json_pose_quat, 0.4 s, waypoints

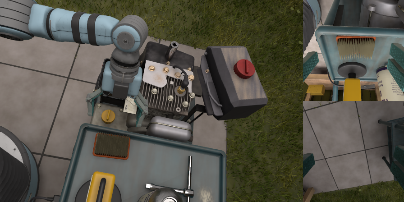R 454 -212 719, 0 0 -100, 0 100 0, 120. L 457 315 729, 12 -40 -91, 96 29 0, 111. Camera 513 90 1329, 2 46 -89, 91 36 21
{"right": {"position": [0.454, -0.212, 0.719], "rotation": [0.000, 0.000, 1.000, 0.000], "gripper": 0.120}, "left": {"position": [0.457, 0.315, 0.729], "rotation": [0.173, 0.582, 0.784, -0.130], "gripper": 0.111}}

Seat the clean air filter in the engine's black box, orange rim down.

{"left": {"position": [0.473, 0.278, 0.676]}}
